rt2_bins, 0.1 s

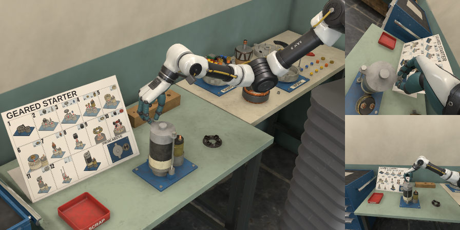R 551 -403 205, 0 0 -100, 100 1 0, 14, tips 15 32 125, 23 61 126, 6 61 126, -10 40 66, -22 39 60. Base. Camera 1197 760 1107, -44 -71 -56, -86 50 5

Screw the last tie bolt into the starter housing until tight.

0 128 128 128 128 128 128 247 128 129 128 128 128 128 128 127 128 128 128 128 128 128 128 128 128 128
